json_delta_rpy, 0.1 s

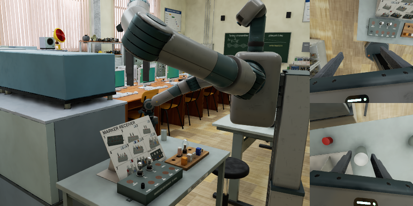R 700 -385 61, 0 0 -100, -50 -87 0, 66. L 454 299 580, 0 0 -100, 0 -100 0, 128. Base. Camera 28 1200 709, 36 -91 -21, -93 -37 2

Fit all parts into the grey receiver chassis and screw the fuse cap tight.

{"right": {"position": {"x": -0.3, "y": 0.3, "z": 0.0}, "grip": 0.25}}
